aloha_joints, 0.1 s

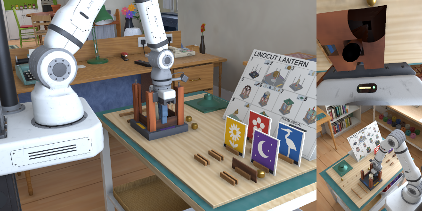R joints -11 32 134 -1 14 6, 425 72 887, 0 0 -100, 10 -99 0, 3. Torso joints 572. Base. Camera -30 -1060 1368, 34 88 -33, 93 -37 -3
[-0.196, 0.563, 2.334, -0.010, 0.243, 0.104, 0.03, 0.572, 0.000, 0.000, 0.000]

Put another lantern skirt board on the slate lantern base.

[-0.196, 0.563, 2.335, -0.011, 0.242, 0.104, 0.13, 0.572, 0.000, 0.000, 0.000]
